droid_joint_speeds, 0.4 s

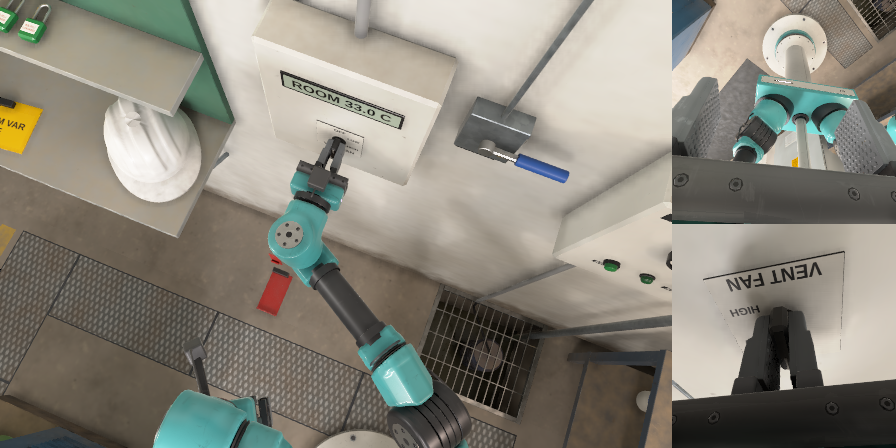R joints -22 62 48 -116 60 -76, 923 -43 1270, 85 -53 1, 53 85 1, 11. L joints -31 13 77 -17 100 30, 497 185 1369, 0 0 -100, 0 -100 0, 94. Camera 554 33 2152, 25 -6 -97, -17 -98 2

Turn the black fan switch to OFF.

[0.00, -0.01, 0.01, 0.00, 0.00, -0.02, 0.74, 0.00, 0.00, 0.00, 0.00, 0.00, 0.00, 0.00]
